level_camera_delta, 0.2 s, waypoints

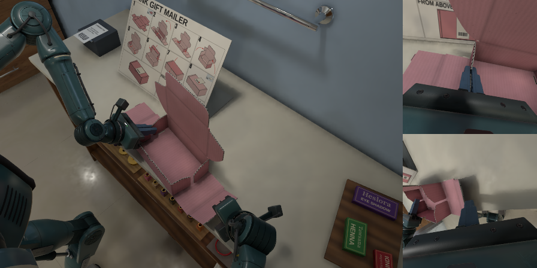R 54 721 276, -21 84 51, 53 53 -66, 0. L -159 731 558, 64 59 50, 61 2 -80, 3. Base. Camera 771, 0 80 59, 100 0 0

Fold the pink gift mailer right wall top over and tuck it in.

R487497516501500501500 L501501499502500501498 B500500500
